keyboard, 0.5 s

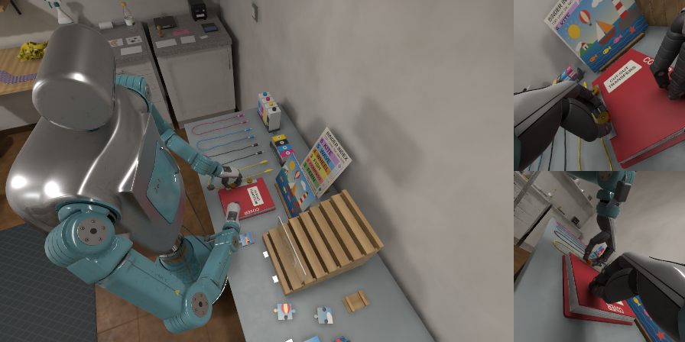R -84 984 511, 8 86 50, 12 -51 85, 0, tips 15 48 122, 24 52 126, 7 52 126. L -103 975 639, 0 100 0, -91 0 -42, 20, tips 15 -31 123, 24 -67 125, 6 -65 125. Base. Camera 1020, 1 80 59, 100 -1 0

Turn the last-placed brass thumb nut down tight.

L> a1 r1 x16 thumb 1 -6 -1 index 0 3 0 middle 0 3 -1
